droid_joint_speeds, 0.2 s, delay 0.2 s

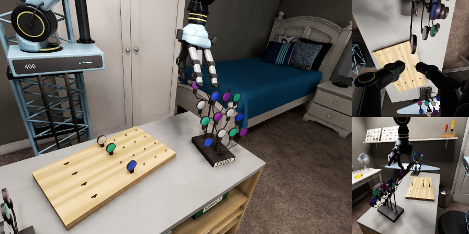R joints -73 35 -41 99 14 55 33, 574 416 330, 10 -15 -98, 99 -6 11, 21, tips 0 -23 176, 30 118 162, 0 21 178, -30 119 162. Torso joints 653. Base. Camera 1136 -11 573, -70 50 -51, 53 84 9

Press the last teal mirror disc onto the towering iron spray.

[0.20, -0.07, 0.11, 0.45, -0.04, -0.42, -0.41, 0.86, 0.000, 0.000, 0.000, 0.000, 0.000, 0.000, 0.000, 0.000, 0.000, 0.000, 0.010, -0.004, 0.000, 0.000, 0.000, 0.00]
